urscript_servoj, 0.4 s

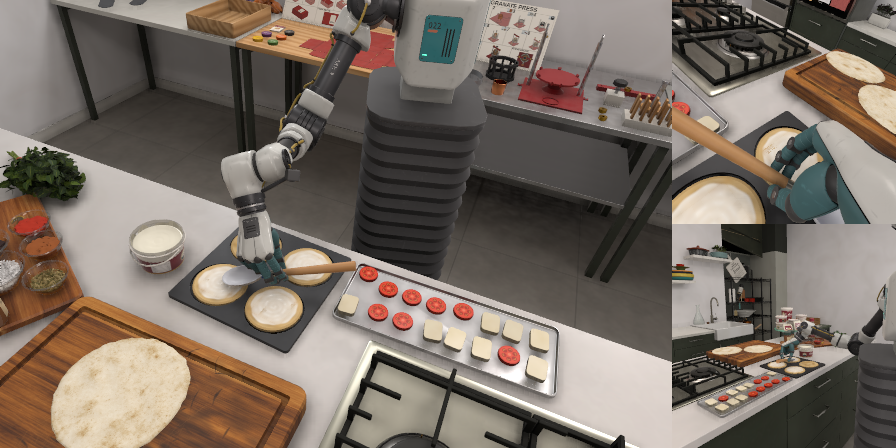R joints 24 23 85 44 -74 2, 558 -301 51, -3 37 -93, 100 7 0, 11, tips 16 32 124, 25 58 126, 7 58 125, -10 43 56, -22 42 51. Torso joints 449. Base. Camera 1224 -161 758, -77 -4 -64, -10 99 6
servoj([0.4150, 0.4069, 1.4901, 0.7744, -1.2829, 0.0344])
rq_move(225)
set_thumb([0.016, 0.032, 0.124])
set_index([0.025, 0.058, 0.126])
set_middle([0.007, 0.058, 0.125])
set_ring([-0.010, 0.043, 0.056])
set_little([-0.022, 0.042, 0.051])
set_torso([0.449])
set_base([0.000, 0.000, 0.0000])

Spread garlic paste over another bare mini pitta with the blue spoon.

servoj([0.5682, 0.4154, 1.2458, 0.8075, -1.2525, -0.0890])
rq_move(255)
set_thumb([0.019, 0.056, 0.115])
set_index([0.021, 0.045, 0.120])
set_middle([0.006, 0.049, 0.122])
set_little([-0.021, 0.041, 0.051])
set_base([0.000, 0.000, 0.0001])
